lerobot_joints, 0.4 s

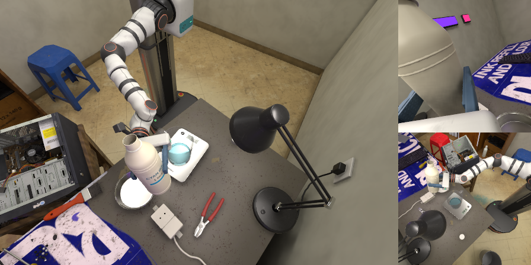R joints -11 84 74 146 39 132, 445 -714 1002, 64 -75 16, -73 -66 -16, 77. Torso joints 686. Camera 669 -783 1515, -25 47 -84, 84 54 5
{"j1.pos": -10.8, "j2.pos": 84.4, "j3.pos": 73.5, "j4.pos": 145.6, "j5.pos": 39.0, "j6.pos": 131.8, "grip.pos": 80, "t1.pos": 685.7}

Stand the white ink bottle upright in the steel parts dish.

{"j1.pos": -23.1, "j2.pos": 84.0, "j3.pos": 65.0, "j4.pos": 139.9, "j5.pos": 36.3, "j6.pos": 143.7, "grip.pos": 70, "t1.pos": 685.8}
